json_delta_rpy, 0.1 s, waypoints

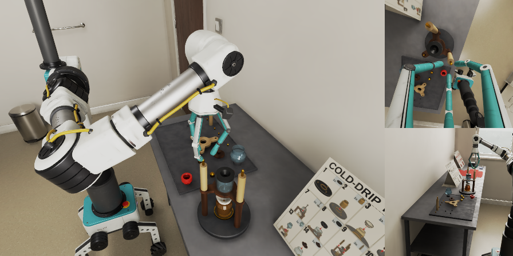R 410 -515 1062, -4 1 -100, -97 24 4, 35, tips 0 -24 199, 20 12 199, -21 12 199. Base. Camera 230 -982 1497, 25 78 -57, 94 -34 -5

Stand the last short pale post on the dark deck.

{"arm": {"position": {"x": 41.6, "y": 88.4, "z": 7.5}, "rotation": {"roll": -0.1, "pitch": 0.1, "yaw": -0.1}, "thumb": {"thumb_x": 0.0, "thumb_y": 0.2, "thumb_z": -0.2}, "index": {"index_x": 0.1, "index_y": 0.0, "index_z": -0.1}, "middle": {"middle_x": -0.1, "middle_y": 0.1, "middle_z": -0.1}}, "base": {"forward": 0.0, "left": 0.4, "turn_left": 0.0}}
